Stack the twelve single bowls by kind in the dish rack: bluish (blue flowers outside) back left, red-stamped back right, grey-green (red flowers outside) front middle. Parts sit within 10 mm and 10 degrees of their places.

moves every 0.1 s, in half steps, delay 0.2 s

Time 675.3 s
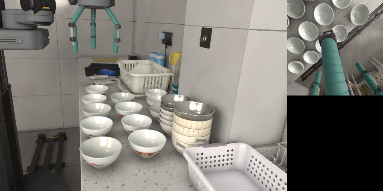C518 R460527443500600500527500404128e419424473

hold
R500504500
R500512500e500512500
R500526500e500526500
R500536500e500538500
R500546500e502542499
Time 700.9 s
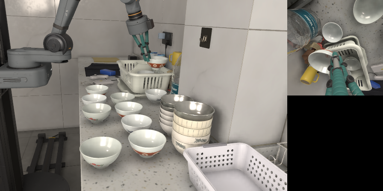C518 R506545532530593521424537446006e426463518

R501514571501502497500
R502510547
R501504523
R500500506
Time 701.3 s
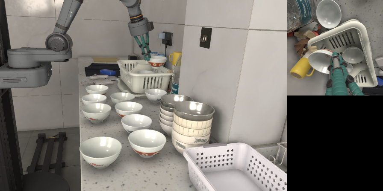C518 R507548552531593520423537448006e428464529

hold
hold
R500520500
R500546500
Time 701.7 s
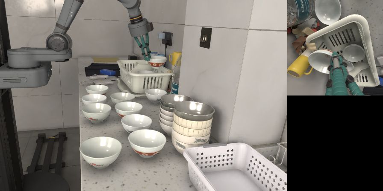C518 R507549555531593521423537448006e428464530

R501576502
R501592502
R498592501
R497576499
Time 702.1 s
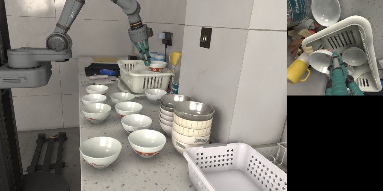C518 R507558555531593521423537448006e431465531

R497554499
R499536498
R500522500
R500514500500500500515
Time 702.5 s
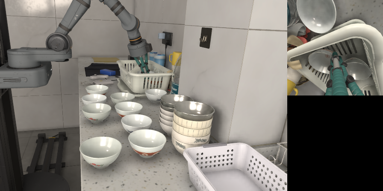C518 R507575555531593521423537449006e438469532

hold
hold
hold
hold
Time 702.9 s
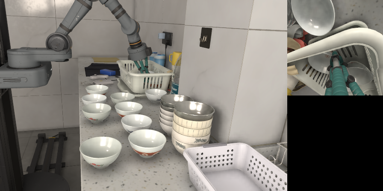C518 R507578555531593520423537448010e440471532

hold
R494482495
R487460492
R476434484
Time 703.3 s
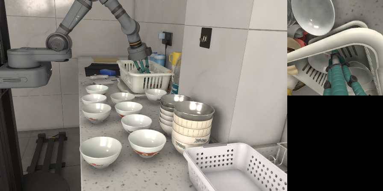C518 R507578555531593521423537448021e440471532

R471420480500500500511
R473424475
R482440468
R497460444501498502500
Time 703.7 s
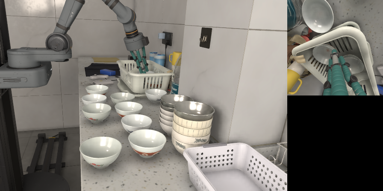C518 R503565552532593521423538448022e430465530

R509476415501496502500
R516490398501496502500
R517502394500496500500
R514528410500494500500
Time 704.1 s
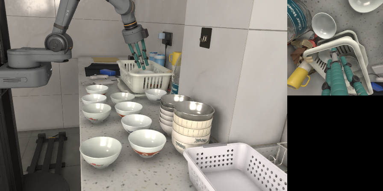C518 R502555538531593521424538447032e424462523

R508554426500494500500
R506578446498496501500
R503586463498498501500
R502572480500498500500
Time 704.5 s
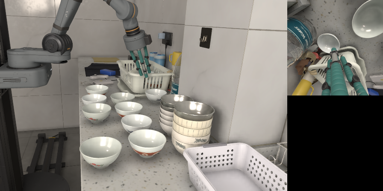C518 R504561521530593523426538445032e430464511

R504548492
R501524497
hold
R500500500
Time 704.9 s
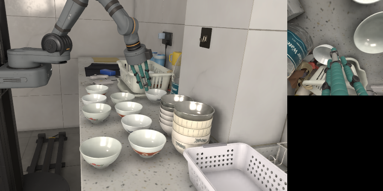C518 R505577516529593524427538443032e439469506

hold
R503502501
R505516503
R508530504
